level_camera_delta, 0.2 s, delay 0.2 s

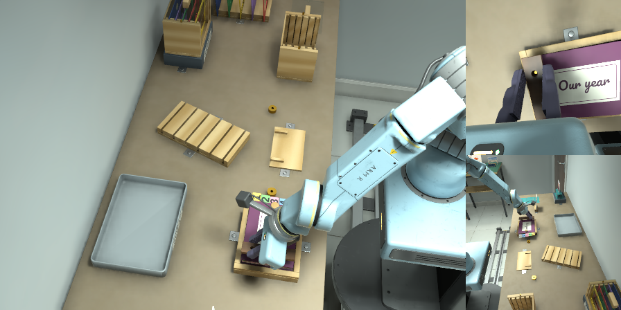R 75 981 550, -52 85 8, 15 0 99, 23. Camera 1859, 2 78 62, 100 -3 0

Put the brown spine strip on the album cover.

R500511500501500500477
